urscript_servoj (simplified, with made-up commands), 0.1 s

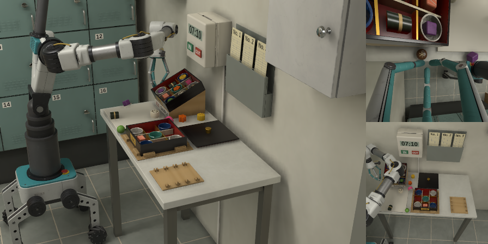R joints 113 28 -100 81 -83 103 81, 592 -125 72, -13 -24 -96, -87 49 0, 12, tips 0 -13 199, 11 6 199, -10 6 199. Torso joints 190. Base. Camera -274 -2469 1047, 36 83 -43, 92 -40 0
servoj([1.9740, 0.4875, -1.7406, 1.4133, -1.4438, 1.7905, 1.4115])
rq_move(237)
set_thumb([0.000, -0.013, 0.199])
set_index([0.011, 0.006, 0.199])
set_middle([-0.010, 0.006, 0.199])
set_torso([0.190])
set_base([0.000, 0.000, 0.0000])

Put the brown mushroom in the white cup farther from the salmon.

servoj([1.9577, 0.4910, -1.7482, 1.4167, -1.4578, 1.7754, 1.4007])
rq_move(238)
set_thumb([0.000, -0.012, 0.199])
set_middle([-0.011, 0.006, 0.199])
set_base([0.000, 0.000, 0.0004])
